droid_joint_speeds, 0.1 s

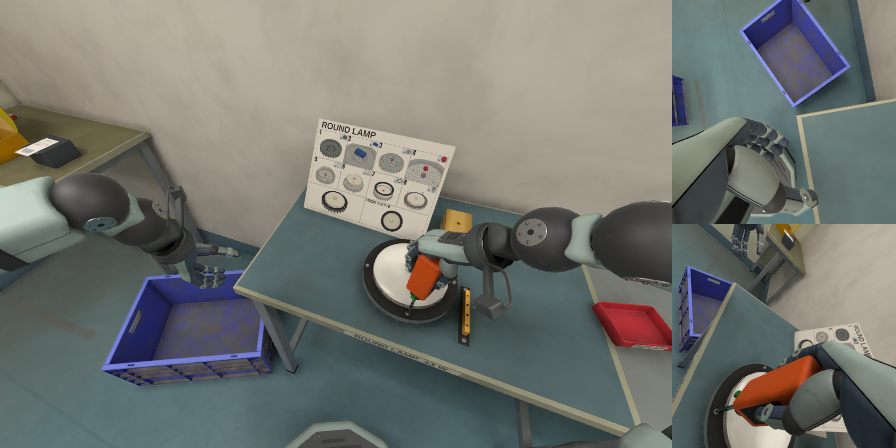R joints 145 68 69 143 62 -11 -44, 366 -176 1066, 1 1 -100, 79 61 2, 35, tips 12 13 104, 19 61 105, 3 62 105, -10 62 102. L joints 130 53 60 118 68 -18 80, 456 204 1001, 28 -71 -65, 10 -65 75, 56, tips 13 -5 104, 17 -74 105, 3 -74 105, -11 -74 102. Torso joints 722. Base. Camera 131 -4 1455, 68 -5 -73, -7 -100 0

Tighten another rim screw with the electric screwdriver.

[0.00, 0.00, 0.00, 0.00, 0.00, 0.00, 0.00, 0.75, 0.000, 0.000, 0.000, 0.000, 0.000, 0.000, 0.000, 0.000, 0.000, 0.000, 0.000, 0.000, 0.00, 0.00, 0.00, 0.00, 0.00, 0.00, 0.00, 0.31, 0.000, 0.000, 0.000, 0.000, 0.000, 0.000, 0.000, 0.000, 0.000, 0.000, 0.000, 0.000, 0.000, 0.000, 0.000, 0.00]
